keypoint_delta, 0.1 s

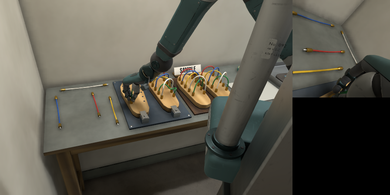R -27 556 708, 2 100 2, -82 0 57, 0, tips 16 41 125, 21 58 126, 4 50 126. Base. Camera 612, 4 61 79, 100 -6 0

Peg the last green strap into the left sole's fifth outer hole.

R500498499t500505499i500497499m500500499 B500500500
